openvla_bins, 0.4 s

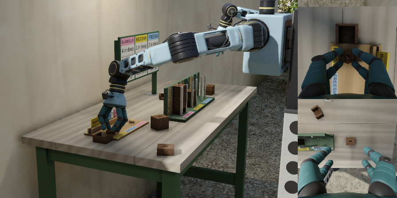R 358 -250 2133, -24 91 34, 42 -22 88, 74, tips 19 -45 131, 19 45 131, -19 45 131, -19 -45 131. L -142 108 1525, -15 99 -7, -90 -10 43, 21, tips 18 19 131, 19 -18 131, -19 -19 131, -19 18 131. Base. Camera 498, 0 -97 -24

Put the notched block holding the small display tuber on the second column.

128 128 128 128 128 128 170 128 128 128 128 128 128 128 128 128 128 128 128 126 125 123 89 123 147 47 128 128 128 128 128 128 128 128 128 128 128 128 128 128 128
